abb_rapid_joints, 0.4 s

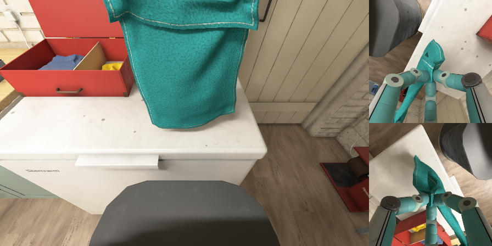R joints 149 18 -108 74 -84 132 68, 401 -86 362, 1 5 -100, -50 87 4, 5, tips 0 -11 143, 8 6 142, -9 7 143. L joints 148 18 -107 75 -86 133 68, 400 88 362, 1 -5 -100, 50 87 -4, 5, tips 0 12 143, 8 -4 142, -9 -5 142. Torso joints 218. Base. Head 0 48. Camera 104 0 402, 67 0 -75, 0 -100 0
T_ROB_R: MoveAbsJ [148.8,17.9,-108.3,74.5,-84.3,131.7,68.0], vmax, fine, tool0;
T_ROB_R: g_MoveTo 5.2;
T_ROB_R: Set_thumb [0.0,-10.5,142.7];
T_ROB_R: Set_index [8.0,6.0,142.4];
T_ROB_R: Set_middle [-8.9,6.8,142.6];
T_ROB_L: MoveAbsJ [148.1,18.4,-106.9,74.7,-85.7,132.9,68.1], vmax, fine, tool0;
T_ROB_L: g_MoveTo 4.9;
T_ROB_L: Set_thumb [0.0,12.0,143.0];
T_ROB_L: Set_index [8.1,-4.1,142.5];
T_ROB_L: Set_middle [-9.0,-4.7,142.4];
Set_torso [217.6];
Set_base [0.0,0.0,0.0];
Set_head [0.0,48.0];

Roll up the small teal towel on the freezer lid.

T_ROB_R: MoveAbsJ [149.5,18.9,-107.4,76.9,-83.3,132.0,69.8], vmax, fine, tool0;
T_ROB_R: g_MoveTo 10.2;
T_ROB_R: Set_thumb [0.0,7.3,131.7];
T_ROB_R: Set_index [-14.1,-7.8,124.9];
T_ROB_R: Set_middle [13.7,-7.4,125.2];
T_ROB_L: MoveAbsJ [148.8,19.4,-105.7,77.3,-84.8,132.8,70.4], vmax, fine, tool0;
T_ROB_L: g_MoveTo 10.2;
T_ROB_L: Set_thumb [0.0,-5.5,132.7];
T_ROB_L: Set_index [-14.1,8.2,125.1];
T_ROB_L: Set_middle [15.2,8.8,124.1];
